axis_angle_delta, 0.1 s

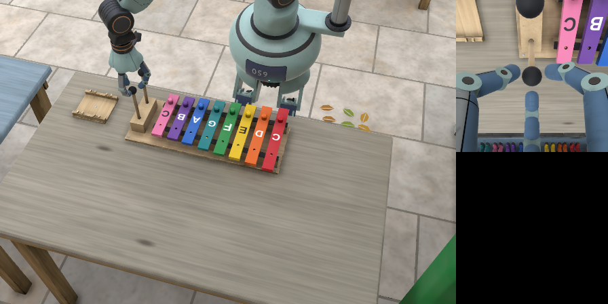R 384 -345 196, 0 0 -100, 51 86 0, 33, tips 0 -24 147, 22 13 147, -22 12 147. Base. Camera 1298 193 1235, -58 -15 -80, -26 97 0

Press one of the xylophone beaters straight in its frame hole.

position: 0.0 0.0 -1.0; rotation: -0.52 -0.85 0.01 0.1; gripper: 2.6; thumb: 0.0 0.5 0.0; index: -0.4 -0.2 0.0; middle: 0.4 -0.2 0.0
base: 0.0 0.0 0.0
